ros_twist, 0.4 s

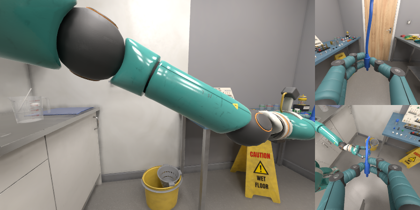R 435 -428 432, 45 54 -71, 77 -64 0, 6, tips 0 -14 144, 12 9 146, -12 11 146. L 551 -297 158, 50 -86 -6, -86 -50 -8, 7, tips 0 12 144, 12 -12 146, -12 -13 146. Base. Camera 199 22 244, 96 24 -14, 24 -97 0

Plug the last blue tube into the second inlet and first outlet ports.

right_twist: {linear: {x: 0.000, y: 0.000, z: 0.000}, angular: {x: 0.00, y: 0.00, z: 0.00}}
right_gripper: {position: 0.000}
right_thumb: {thumb_x: 0.000, thumb_y: 0.000, thumb_z: 0.000}
right_index: {index_x: 0.000, index_y: 0.000, index_z: 0.000}
right_middle: {middle_x: 0.000, middle_y: 0.000, middle_z: 0.000}
left_twist: {linear: {x: 0.000, y: 0.000, z: 0.000}, angular: {x: 0.00, y: 0.00, z: 0.00}}
left_gripper: {position: 0.000}
left_thumb: {thumb_x: 0.000, thumb_y: 0.000, thumb_z: 0.000}
left_index: {index_x: 0.000, index_y: 0.000, index_z: 0.000}
left_middle: {middle_x: 0.000, middle_y: 0.000, middle_z: 0.000}
cmd_vel: {linear: {x: -0.162, y: -0.015}, angular: {z: 0.076}}
